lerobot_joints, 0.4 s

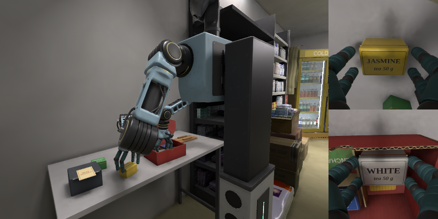R joints 66 5 -109 87 63 -66 2, 350 60 56, 3 6 -100, 2 100 6, 66, tips 19 -41 131, 19 41 131, -19 42 131, -19 -41 131. L joints -17 31 -8 117 25 -92 -51, 330 284 51, 4 1 -100, -33 94 0, 80, tips 19 48 131, 19 -48 131, -19 -49 131, -19 49 131. Torso joints 826. Base. Camera -344 564 398, 79 -60 -11, -61 -79 -3
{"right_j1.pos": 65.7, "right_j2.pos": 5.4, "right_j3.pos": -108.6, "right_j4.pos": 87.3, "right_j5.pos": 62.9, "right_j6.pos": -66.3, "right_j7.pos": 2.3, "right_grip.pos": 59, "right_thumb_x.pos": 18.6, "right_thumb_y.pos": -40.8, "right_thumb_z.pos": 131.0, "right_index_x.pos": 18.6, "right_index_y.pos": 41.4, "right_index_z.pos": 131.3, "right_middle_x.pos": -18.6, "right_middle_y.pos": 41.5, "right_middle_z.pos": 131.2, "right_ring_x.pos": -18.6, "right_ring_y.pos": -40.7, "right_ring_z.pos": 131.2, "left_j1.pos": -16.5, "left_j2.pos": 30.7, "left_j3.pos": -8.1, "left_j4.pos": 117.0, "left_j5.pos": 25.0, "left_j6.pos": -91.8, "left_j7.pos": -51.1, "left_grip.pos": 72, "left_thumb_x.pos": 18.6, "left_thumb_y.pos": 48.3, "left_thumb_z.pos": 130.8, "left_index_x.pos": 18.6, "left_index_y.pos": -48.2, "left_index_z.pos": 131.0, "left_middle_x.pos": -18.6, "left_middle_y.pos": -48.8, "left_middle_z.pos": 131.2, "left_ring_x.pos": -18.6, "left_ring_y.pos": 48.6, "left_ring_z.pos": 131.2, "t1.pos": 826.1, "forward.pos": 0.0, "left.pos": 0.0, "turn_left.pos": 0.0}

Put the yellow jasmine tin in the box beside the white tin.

{"right_j1.pos": 65.5, "right_j2.pos": 5.6, "right_j3.pos": -108.6, "right_j4.pos": 87.3, "right_j5.pos": 62.8, "right_j6.pos": -65.9, "right_j7.pos": 2.2, "right_grip.pos": 46, "right_thumb_x.pos": 18.6, "right_thumb_y.pos": -36.8, "right_thumb_z.pos": 131.4, "right_index_x.pos": 18.6, "right_index_y.pos": 33.9, "right_index_z.pos": 130.8, "right_middle_x.pos": -18.6, "right_middle_y.pos": 34.0, "right_middle_z.pos": 130.7, "right_ring_x.pos": -18.6, "right_ring_y.pos": -34.2, "right_ring_z.pos": 130.7, "left_j1.pos": -16.5, "left_j2.pos": 30.7, "left_j3.pos": -8.1, "left_j4.pos": 117.0, "left_j5.pos": 25.0, "left_j6.pos": -91.9, "left_j7.pos": -51.1, "left_grip.pos": 63, "left_thumb_x.pos": 18.6, "left_thumb_y.pos": 42.3, "left_thumb_z.pos": 130.8, "left_index_x.pos": 18.6, "left_index_y.pos": -43.2, "left_index_z.pos": 131.0, "left_middle_x.pos": -18.6, "left_middle_y.pos": -43.8, "left_middle_z.pos": 131.2, "left_ring_x.pos": -18.6, "left_ring_y.pos": 43.6, "left_ring_z.pos": 131.2, "t1.pos": 825.9, "forward.pos": 0.0, "left.pos": 0.0, "turn_left.pos": 0.0}
